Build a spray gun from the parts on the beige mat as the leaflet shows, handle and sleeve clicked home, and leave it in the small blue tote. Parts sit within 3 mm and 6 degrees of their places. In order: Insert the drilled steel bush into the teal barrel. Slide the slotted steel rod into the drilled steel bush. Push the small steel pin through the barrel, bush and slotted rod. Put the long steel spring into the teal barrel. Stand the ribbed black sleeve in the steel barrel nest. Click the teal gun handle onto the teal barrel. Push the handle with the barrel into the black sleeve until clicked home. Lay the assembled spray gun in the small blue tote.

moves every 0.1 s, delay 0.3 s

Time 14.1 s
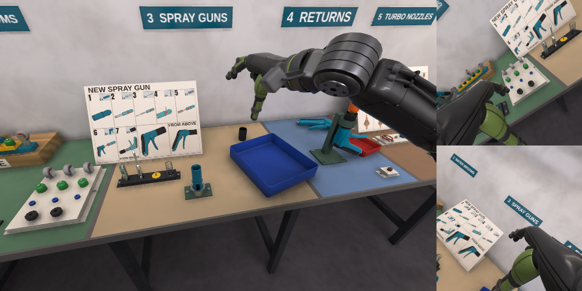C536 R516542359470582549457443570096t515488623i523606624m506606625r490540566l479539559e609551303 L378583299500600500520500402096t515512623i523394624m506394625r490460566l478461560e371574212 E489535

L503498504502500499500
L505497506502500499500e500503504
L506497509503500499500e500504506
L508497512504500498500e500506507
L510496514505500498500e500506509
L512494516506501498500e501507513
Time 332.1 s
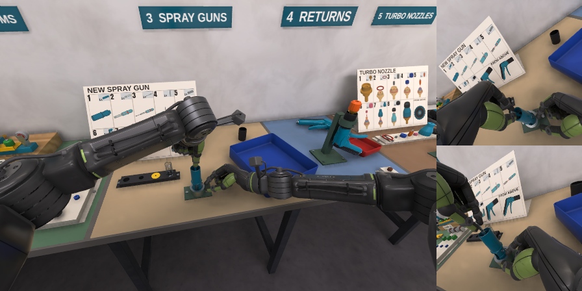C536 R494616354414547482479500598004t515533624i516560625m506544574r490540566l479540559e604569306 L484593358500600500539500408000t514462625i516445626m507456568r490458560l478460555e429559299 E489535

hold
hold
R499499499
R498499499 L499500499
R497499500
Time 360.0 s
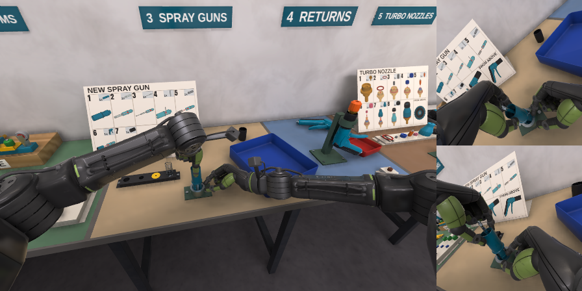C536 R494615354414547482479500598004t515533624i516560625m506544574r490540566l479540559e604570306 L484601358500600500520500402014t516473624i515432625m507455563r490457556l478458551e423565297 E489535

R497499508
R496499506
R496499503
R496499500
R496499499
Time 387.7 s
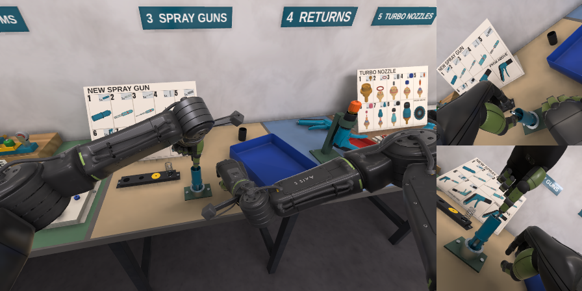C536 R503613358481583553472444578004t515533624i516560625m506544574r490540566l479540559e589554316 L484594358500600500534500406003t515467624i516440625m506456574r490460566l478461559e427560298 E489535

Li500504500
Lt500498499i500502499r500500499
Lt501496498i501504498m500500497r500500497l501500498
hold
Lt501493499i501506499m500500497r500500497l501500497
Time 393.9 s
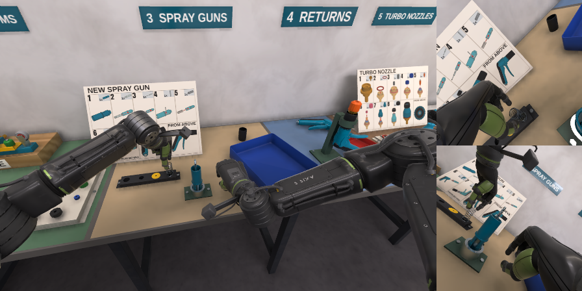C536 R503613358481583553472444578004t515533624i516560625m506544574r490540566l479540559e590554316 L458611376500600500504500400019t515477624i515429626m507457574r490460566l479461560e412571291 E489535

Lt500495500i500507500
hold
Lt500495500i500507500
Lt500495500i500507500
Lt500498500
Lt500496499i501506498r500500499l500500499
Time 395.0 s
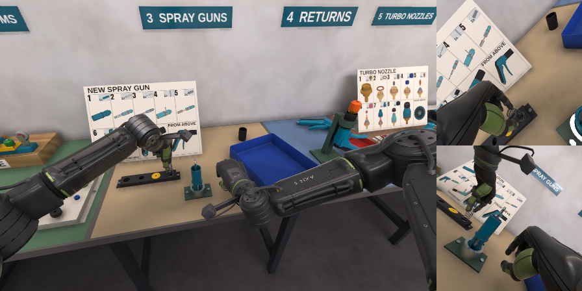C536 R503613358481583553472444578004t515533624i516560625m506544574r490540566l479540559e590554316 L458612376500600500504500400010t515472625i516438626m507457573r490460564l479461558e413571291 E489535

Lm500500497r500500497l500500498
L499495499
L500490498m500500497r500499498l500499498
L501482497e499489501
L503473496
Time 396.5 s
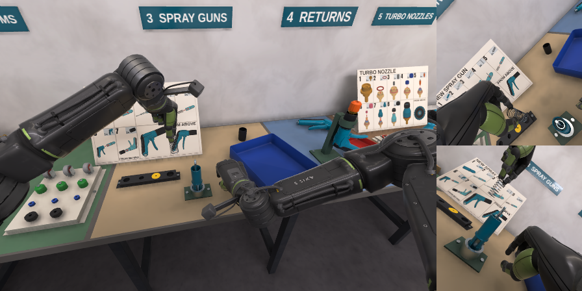C536 R503613358481583553472444578004t515533624i516560625m506544574r490540566l479540559e589554316 L471574367500600500504500400010t515471625i515438626m507455564r490459558l478459552e419551295 E489536

L516519488
L505525496
L499521499
L499513499
L500506499
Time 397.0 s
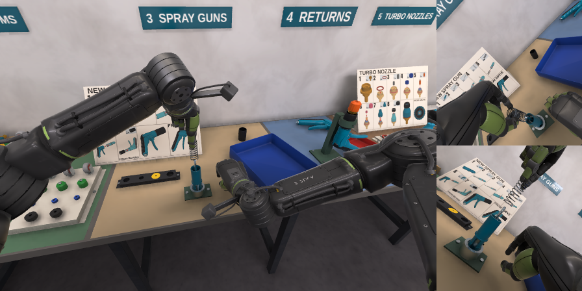C536 R503613358481583553472444578004t515533624i516560625m506544574r490540566l479540559e589554316 L485578358500600500503500400010t515471625i515438626m507455564r490459558l478459552e423554297 E489535

hold
hold
L499498499
hold
hold
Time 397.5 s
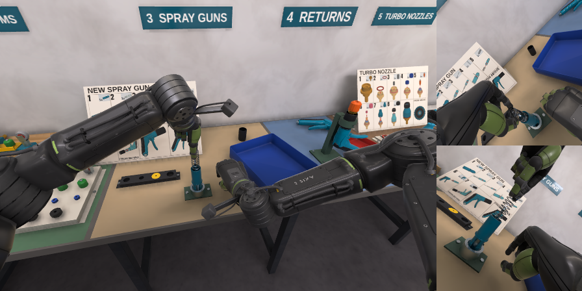C536 R503613358481583553472444578004t515533624i516560625m506544574r490540566l479540559e589554316 L485584358500600500503500400010t515471625i515438626m507455564r490459558l478459552e422557297 E489535

L499499501498500499500
L498500503494500498500
L498501505490500498500
L497501507488500498500e513493504
L498501506489500497500e511493503
L498501504492500498500
L498501501496500499500
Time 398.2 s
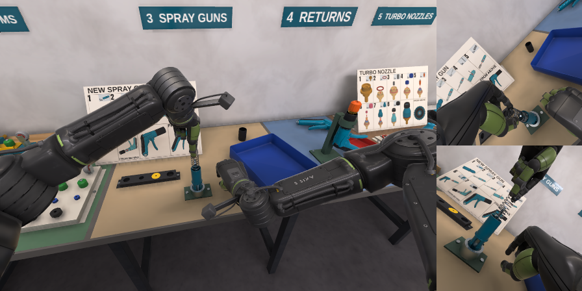C536 R503613358481583553472444578004t515533624i516560625m506544574r490540566l479540559e589554316 L484584360503599487503487401010t515471625i515438626m507455564r490459558l478459552e426555298 E489536

L499500499
L499501499
L499501500
L499501501
L499501501
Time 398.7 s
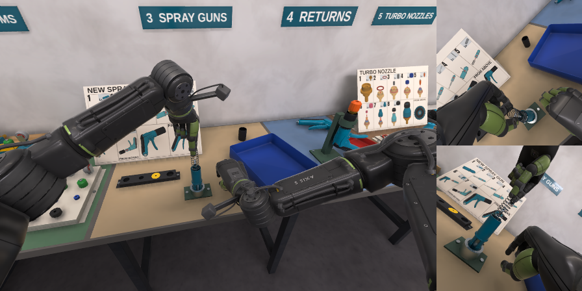C536 R503613358481583553472444578004t515533624i516560625m506544574r490540566l479540559e589554316 L484585361505598479503479402010t515471625i515438626m507455564r490459558l478459552e428554298 E489535

L499500499502500500500
L499500497504500501500
L500500494508500501500
L500500492511500502500
L500502491512500503500
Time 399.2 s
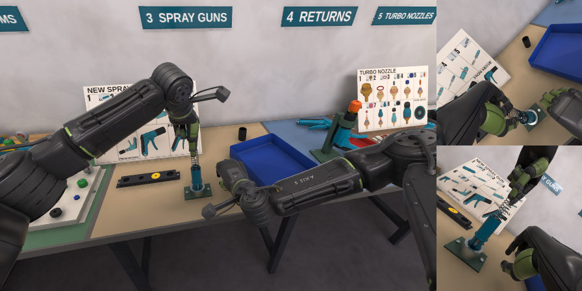C536 R503613358481583553472444578004t515533624i516560625m506544574r490540566l479540559e589554315 L484586362505598482503482402010t515471625i515438626m507455564r490459558l478459552e427555298 E489535

L501503491512500503500
L501505493508500501500
L500505497
L499504501497500499500
L498503502495500498500
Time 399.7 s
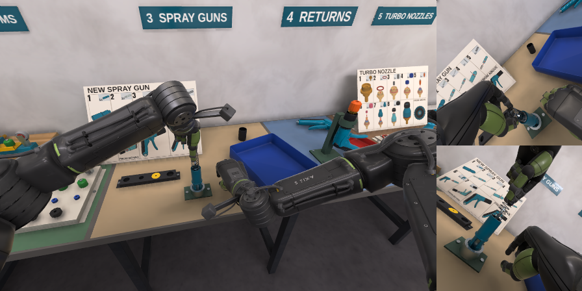C536 R503613358481583553472444578004t515533624i516560625m506544574r490540566l479540559e589554316 L485588359501600501503501400010t515471625i515438626m507455564r490459558l478459552e421558296 E489535

L497501500498500495500
L495500497504500493500
L497499494508499497500
L501499493510499503500
L506499496506500509500
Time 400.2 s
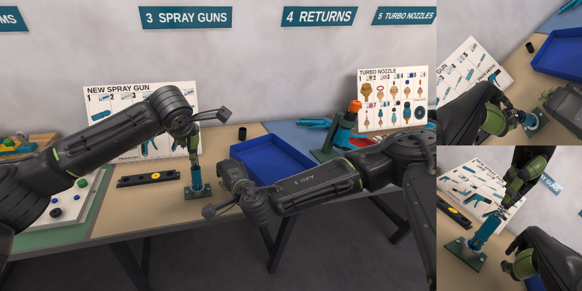C536 R503613358481583553472444578004t515533624i516560625m506544574r490540566l479540559e589554315 L484590359507600500503500400010t515471625i515438626m507455564r490459558l478459552e418561295 E489535

L507499499500500512500
L505499503493500509500
L501500505489500503500
L497500504490500496500
L493500502494500491500
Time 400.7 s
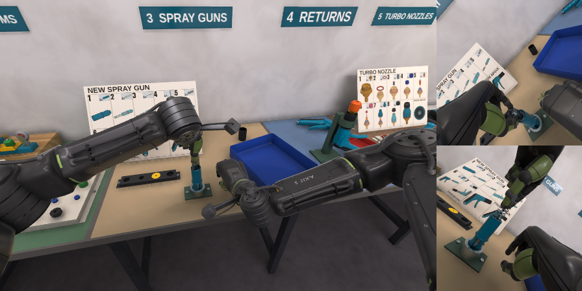C536 R503613358481583553472444578004t515533624i516560625m506544574r490540566l479540559e589554316 L486590359494600504503504400010t515471625i515438626m507455564r490459558l478459552e423559297 E489535

L492500499501499489500
L494499495507499490500
L498499493511500497500e483506493
L502499493511500504500
L505499496506500509500
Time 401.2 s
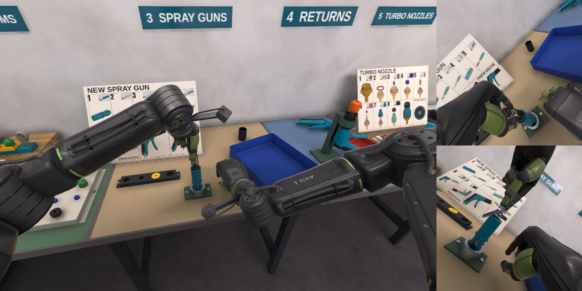C536 R503613358481583553472444578004t515533624i516560625m506544574r490540566l479540559e589554316 L484591359508600499504499400010t515471625i515438626m507455564r490459558l478459552e419562295 E489535

L506500499499499511500
L505499503493499509500
L502499504490500504500
L498500502495500497500
L495500498501500493500
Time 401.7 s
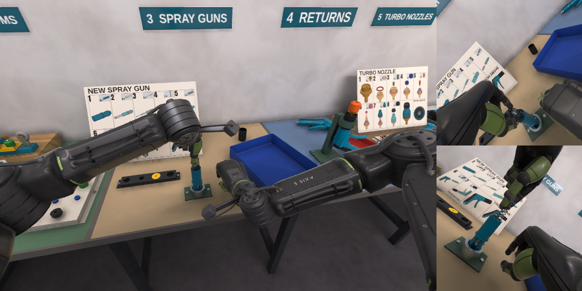C536 R503613358481583553472444578004t515533624i516560625m506544574r490540566l479540559e589555316 L485591359494600504504504400010t515471625i515438626m507455564r490459558l478459552e423559297 E489535

L495501497503500494500t500491498i502510497r499499499
hold
hold
L500499499
hold
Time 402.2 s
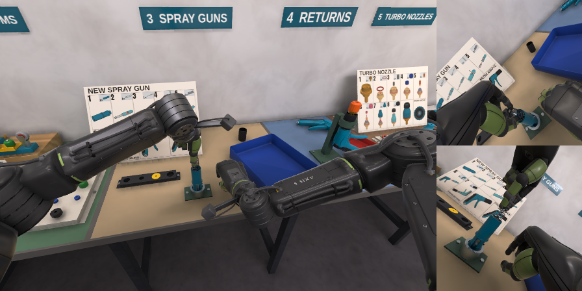C536 R503613358481583553472444578004t515533624i516560625m506544574r490540566l479540559e589555316 L484592359501600501504501400010t515472625i516438626m507455564r490458557l478459552e421561296 E489535

hold
L499503499
L499507499
L499509499
L500508499
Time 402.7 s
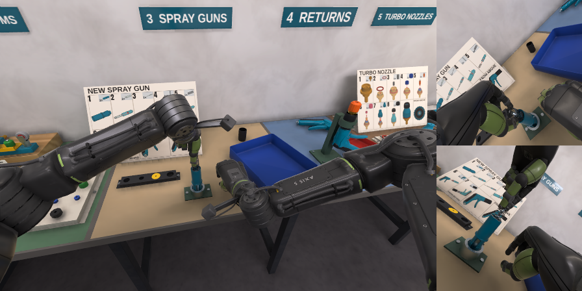C536 R503613358481583553472444578004t515533624i516560625m506544574r490540566l479540559e589555316 L484593359501600501504501400010t515472625i516438626m507455564r489458557l478459552e421562296 E489535

hold
hold
L499499499
hold
Lt501493498i500507498
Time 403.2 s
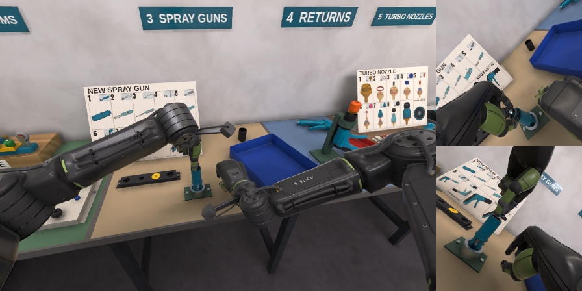C536 R503613358481583553472444578004t515533624i516560625m506544574r490540566l479540559e589555316 L485596359501600501504501400010t515472625i516438626m507455564r489458557l478459552e421564296 E489535

Lt500498499i500502499
Lt500501500i500499500
Lt500503500i500497500
Lt500505500i500495500
Lt501507500i500492500m500499503r500501504l500501503
Lt501502500i500494500m499499504
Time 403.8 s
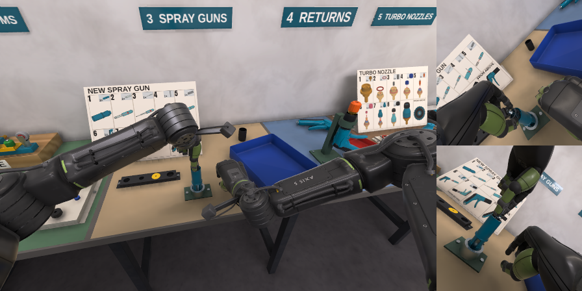C536 R503613358481583553472444578004t515533624i516560625m506544574r490540566l479540559e589555316 L485596359501600501504501400012t514473625i516437626m507455564r489458557l478459552e421564296 E489535

Li499497500m499502508
Lt500498500m500502507r500500502l500500502
Li500501500m500502504r500500502
Lm500500502l501500502
Li500501499r500500502
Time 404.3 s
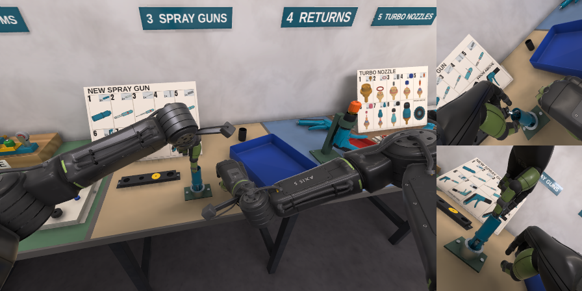C536 R503613358481583553472444578004t515533624i516560625m506544574r490540566l479540559e589555316 L485596359501600501504501400020t515478625i515429626m506456570r490459561l478460555e421564296 E489535

Lm500499501r500500502l501500502
Lr500500502
R499499499499500502500
R499499499497499504500 Lr500501501l500501501
R499499499493498507500
R498499500490498510500 Lr500501501
R498500500489497512500
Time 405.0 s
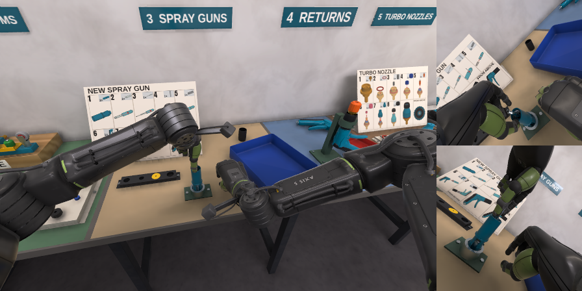C536 R503613358479583552473444579004t515533624i516560625m506544574r490540566l479540559e590555315 L484596359501600501504501400018t515477625i515430625m506456574r490459565l478460558e421564296 E489535

R498501500489497513500
R498501500488497514500e513502492
R497501499488497514500
R497500500488496513500
R497501500488496513500
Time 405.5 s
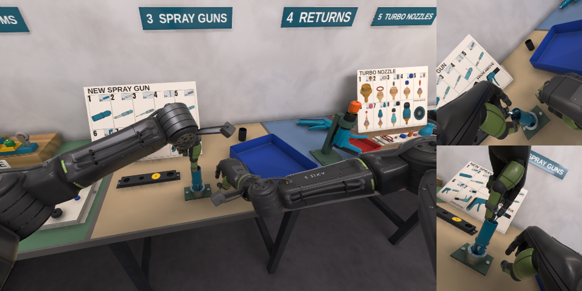C536 R501614358460585534479455587004t515533624i516560625m506544574r490540566l479540559e598556311 L485596359501600501504501400018t515477625i515430625m506456574r490460566l478461559e421564296 E489535

R497501500488497513500
R497501499488497513500
R497501499488497514500
R498502500489497514500
R497502500489497513500
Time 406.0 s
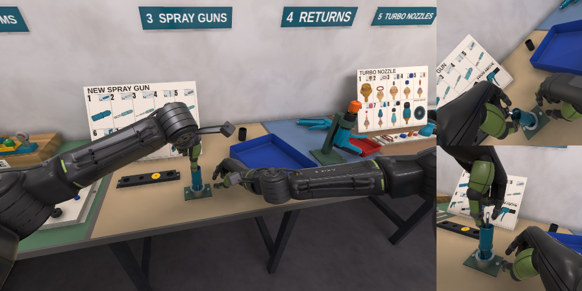C536 R499614357439578512482472594004t515533624i516560625m506544574r490540566l479540559e602559308 L484596359501600501504501400018t515477625i515430625m506456574r490460566l478461559e420563296 E489535

R497502499488497513500
R496502499489497513500
R496503499490497512500
R495502499491498510500
R494502498492498508500
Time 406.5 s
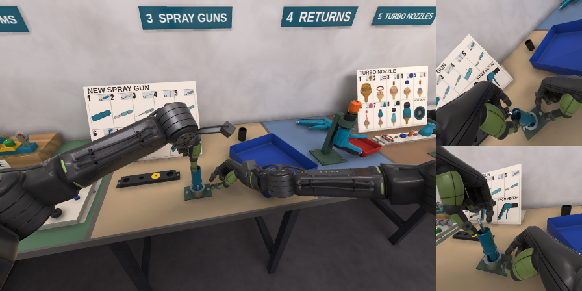C536 R497615356421561492482490598004t515533624i516560625m506544574r490540566l479540559e605566306 L484596359501600501504501400018t515477625i515430625m506456574r490460566l478461559e420563296 E489535

R492501498
R492501497499500502500
R493500498
R496500498500500500500
hold
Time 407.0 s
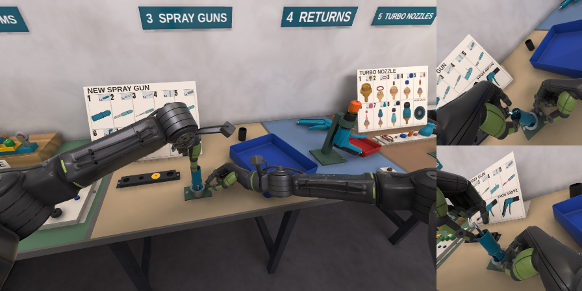C536 R494616356414547482479499598004t515533624i516560625m506544574r490540566l479540559e603570306 L484596359501600501504501400018t515477625i515430625m506456574r490460566l478461559e420563296 E489535

R499499499
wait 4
R499498499
R498499498
R498499498
R498499499
R498499499
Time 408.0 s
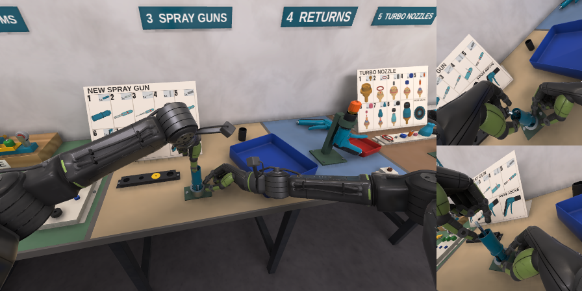C536 R492616355413547482480500598004t515533624i516560625m506544574r490540566l479540559e602571306 L484596359501600501504501400018t515477625i515430625m506456574r490460566l478461559e420563296 E489535

hold
R498499498
hold
hold
hold
hold
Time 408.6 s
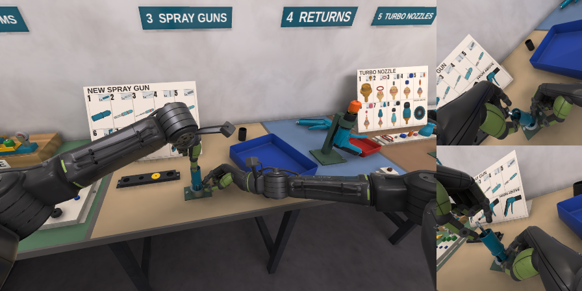C536 R492616355413547482480500598004t515533624i516560625m506544574r490540566l479540559e602571307 L484596359501600501504501400018t515477625i515430625m506456574r490460566l478461559e420563296 E489535

R500499499 L499495499
R502499499 L499490499
R506497500 L499481498e501489501
R510494501 L498475497t500506499i500494500e500484501
R514484502 L491469495504501500500t500511499i500489500
R516474502 L480466491507502499500t500510500
R516466502502500498500 L466461486512503499500
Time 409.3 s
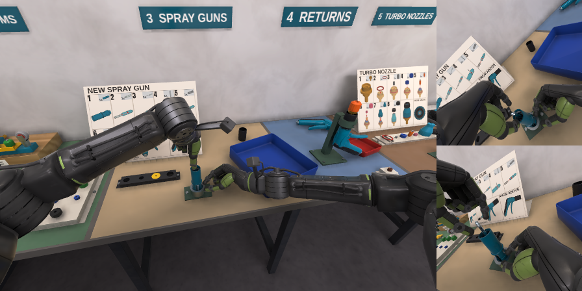C536 R494616355413547482479500598004t515533624i516561625m506544574r490540566l479540559e604570306 L484591359501600501504501400019t515477625i515430625m506456574r490460566l478461559e421559296 E489535

R515464501504500496500 L456460482515504499500
R512459500509500492500 L452460480517505499500
R510456499513500488500 L452461480517505499500
R509453499517500485500e496441488 L452461480517505499500e453497460
R508451498519501484500e493439484 L452461481516505499500e457497455
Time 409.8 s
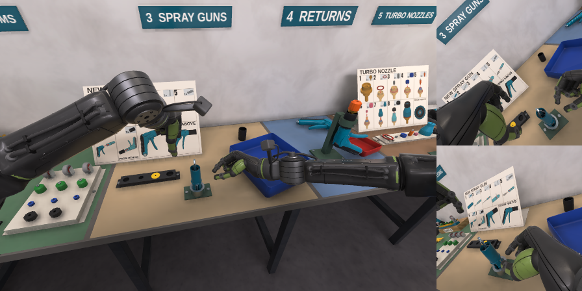C536 R502601357415551484480496598004t515533624i516561625m506544574r490540566l479540559e608550302 L469571353502598521499521402035t515488624i515419625m506456574r490460566l478461559e400555285 E489535

R507451497519501484500 L454462481516505499500
R507452497519501483500 L457466482515504500500
R508452497519501483500e493459476 L468474487511503500500
R508452496519501483500e498471476 L480483492507502499500
R508455497519500483500e498476477 L492492497503501500500
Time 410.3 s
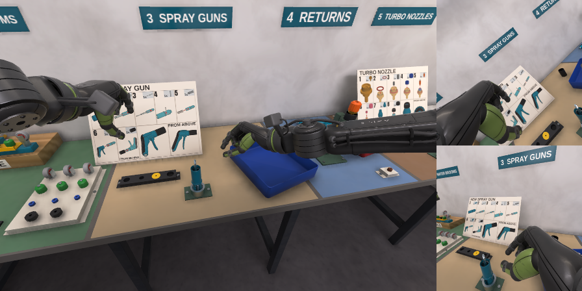C536 R508578357433574505476471593004t515533624i516561625m506544574r490540566l479540559e605520293 L445551344507587550491550414035t515488625i515419625m506456574r490460566l478461559e380555262 E489535

R508455497519500483500e496477477 L498497499
R507456496518500484500e497480478 L501499499500500500500
R506460496516500486500e498484481 L501499499
R505470497512501489500e499490487
R503481498508501493500
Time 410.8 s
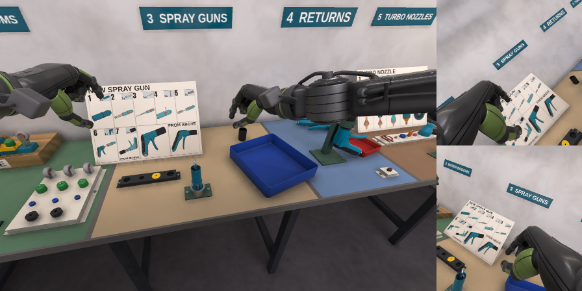C536 R513554358458584535465449579004t515533624i516561625m506544574r490540566l479540559e604506281 L437544342508582557489557419035t515488625i515419625m506456574r490460566l478461559e377556256 E489536

R502491499504500497500
hold
hold
hold
hold
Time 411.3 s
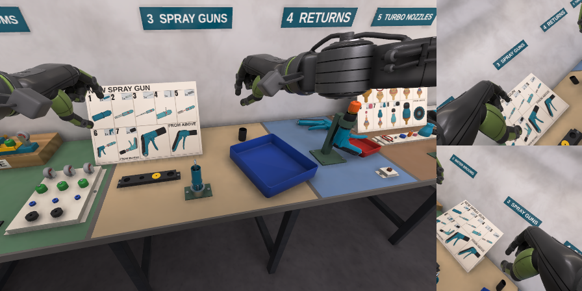C536 R515543358470582549457443570004t515533624i516561625m506544574r490540566l479540559e604503276 L437544342508582557489558419035t515488625i515419625m506456574r490460566l478461559e377556256 E489535

hold
hold
R501500499 L501499499
hold
R501499499
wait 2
Rt500499501i500503501m500500501
Rt499489503i500514503m499501512
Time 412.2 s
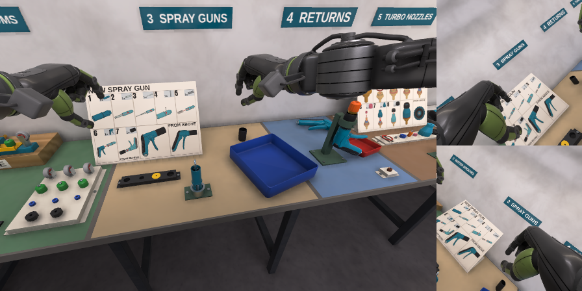C536 R516544358470582549457442570004t515533624i516561625m506544574r490540566l479540559e604504276 L437544342508582557489558419035t515488625i515419625m506456574r490460566l478461559e377556256 E489535

Rt499474502i502528502m498513533
Rt500463499i505536499m498543547
Rt501466496i505531496m500557536
Ri506518496m502544515
Rm502525502
hold
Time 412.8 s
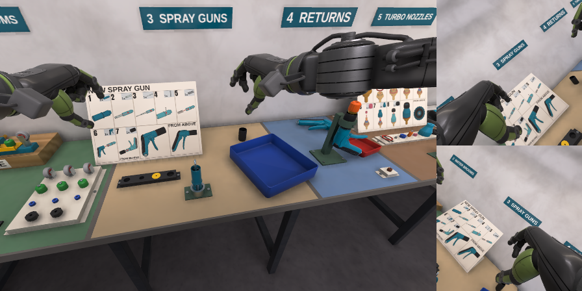C536 R516544358470582549457442570078t515497625i520599626m504581624r490540566l479540559e604503276 L437544342508582557489558419035t515488625i515419625m506456574r490460566l478461559e377556256 E489535

hold
B500498500
B502493500
B504485500
R503500500500500500500 B506477499
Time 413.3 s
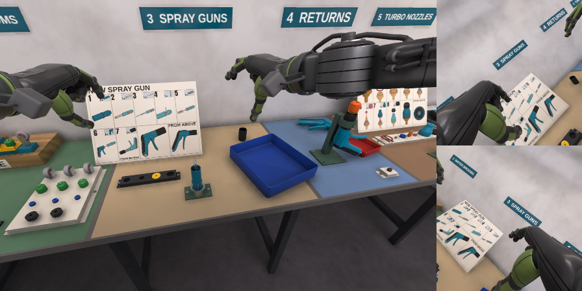C536 R516543358470582549457442570096t515488623i523606624m506606626r490540566l479540559e604503276 L437544342508582557489558419035t515488625i515419625m506456574r490460566l478461559e377556256 E489535

B508468499
B510460499
B512454499
B513449499
R500499500 B514443499
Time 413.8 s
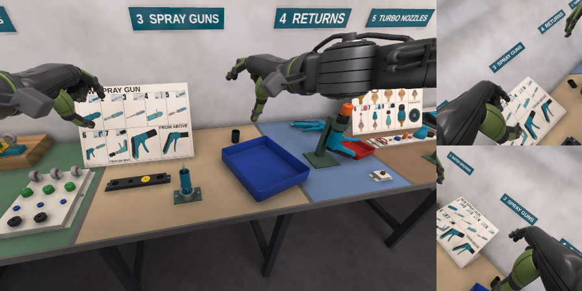C535 R518543360470582549457443570096t515488623i523606624m506606626r490540566l479540559e607503279 L440544345508582557489558419035t515488625i515419625m506456574r490460566l478461559e379555260 E489535

B515438499
B516435499
B517434499
B517432498
B517431498
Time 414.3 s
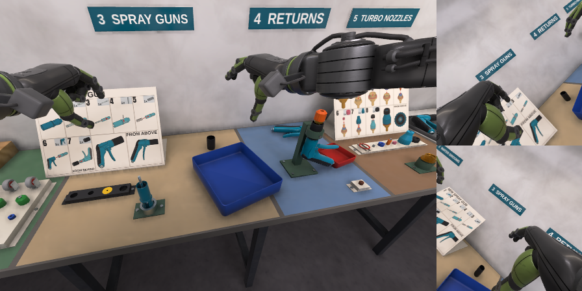C536 R523544358470582549457443570096t515488623i523606624m506606626r490540566l479540559e612504277 L445545342508582557489558419035t515488625i515419625m506456574r490460566l478461559e385556256 E489535

B517432499
B517435499
B516438499
B515441498
B513446499
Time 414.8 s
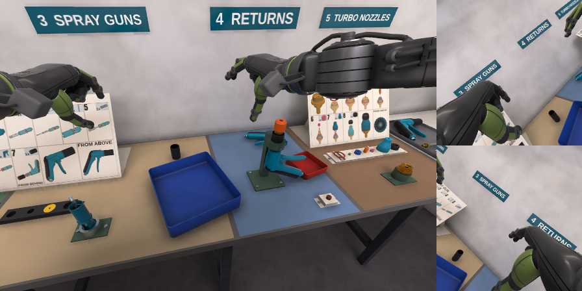C536 R520546355470582549458443570096t515488623i523606624m506606626r490540566l479540559e607505272 L442546340509582557488557419035t515488625i515419625m506456574r490460566l478461559e380558255 E489535

B512452499
B511458499
B509465499
B506473500
B504482500
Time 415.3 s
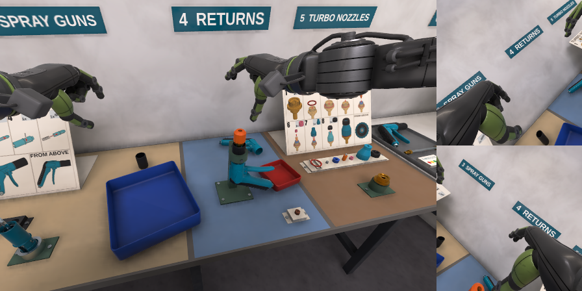C535 R518541359470582549457442570096t515488623i523606624m506606626r490540566l479540559e605501277 L440542343508582557489557419035t515488625i515419625m506456574r490460566l478461559e378554257 E489535

B503490500
hold
hold
hold
hold
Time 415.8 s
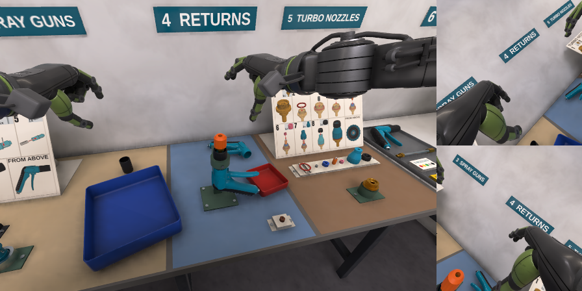C536 R514543358470582549458442570096t515488623i523606624m506606626r490540566l479540559e601503276 L435544342508582557488558419035t515488625i515419625m506456574r490460566l478461559e374555257 E489535

hold
L498502507497498500500
L493505516493496500500
L487510530487493500500
L482515542482490499500
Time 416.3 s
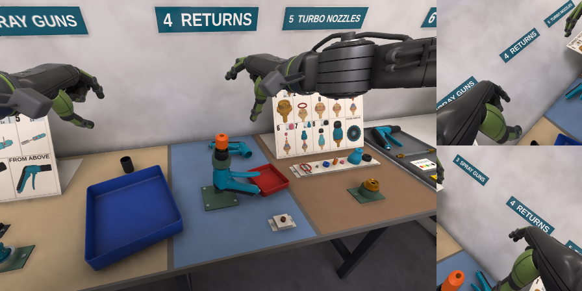C536 R515543358470582549458443570096t515488623i523606624m506606626r490540566l479540559e602503276 L436544344508583556489556418035t515488625i515419625m506456574r490460566l478461559e375555258 E489535

L481520548481489499500
L481524548481489500500
L482529541483490500500
L484533534486492500500
L486538528489493500500
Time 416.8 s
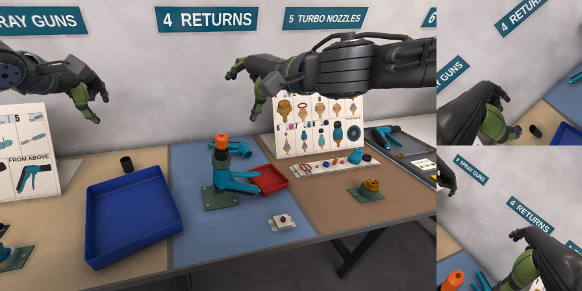C536 R515543358470582549458443570096t515488623i523606624m506606626r490540566l479540559e602503276 L426554365502596528505528404035t515488625i515419625m506456574r490460566l478461559e387552275 E489535

L489542523491494500500e517507516
L491546519493495500500e512511510
L492546515495496500500
L493546513495497500500
L494543512496497500500
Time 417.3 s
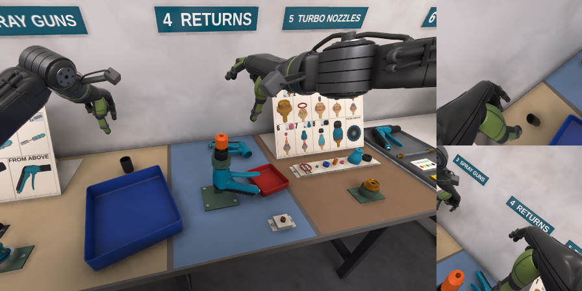C536 R515543358470582549458443570096t515488623i523606624m506606626r490540566l479540559e602503275 L419576379500600507517507402035t515488625i515419625m506456574r490460566l478461559e397554284 E489535

L496531508497498500500
L497520505498498500500
L499508502
hold
hold
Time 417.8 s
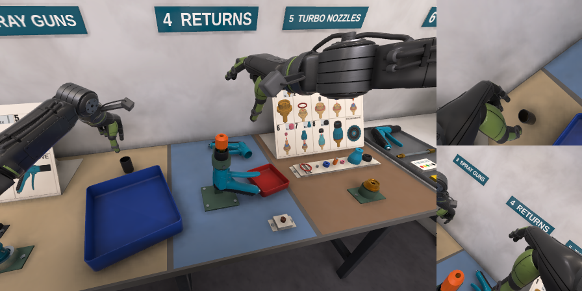C536 R515543358470582549458443570096t515488623i523606624m506606626r490540566l479540559e602503275 L416596384500600500521500402035t515488625i515419625m506456574r490460566l478461559e402561288 E489535

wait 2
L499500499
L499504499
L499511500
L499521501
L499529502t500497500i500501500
